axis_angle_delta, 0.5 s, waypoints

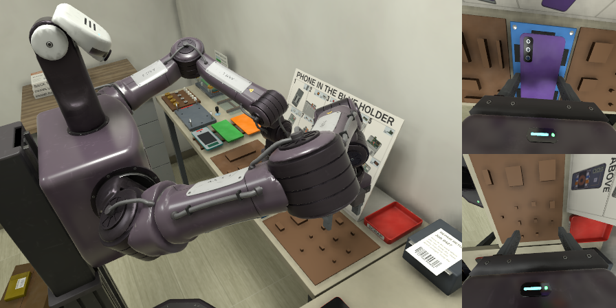R 517 -234 89, 0 0 -100, 100 0 0, 79. L 485 -4 32, 1 0 -100, 0 -100 0, 76. Base. Camera 75 -651 723, 31 75 -58, 88 -45 -11

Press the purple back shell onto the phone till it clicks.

right position: 0.2 0.0 -0.1; rotation: -0.28 0.96 -0.08 0.2
left position: 0.1 0.1 -1.8; rotation: 0.57 0.78 0.25 0.3; gripper: 6.6
base: 0.0 0.0 0.0
